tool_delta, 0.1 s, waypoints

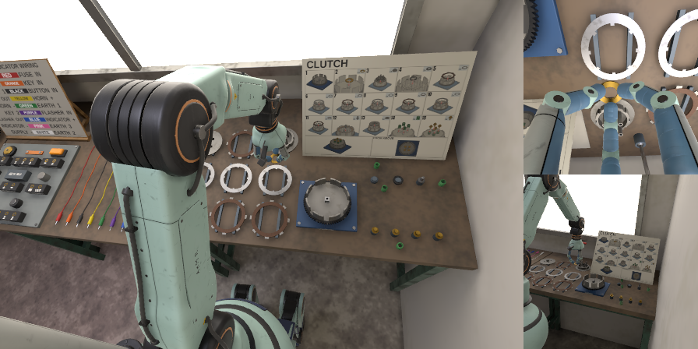R -90 713 450, -1 100 0, -76 0 66, 18, tips 0 -16 147, 15 9 147, -15 9 147. Base. Camera 810, -16 87 47, 98 18 0

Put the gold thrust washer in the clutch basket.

R496473501500500499485t500509496i489493494m511493494 B500500500
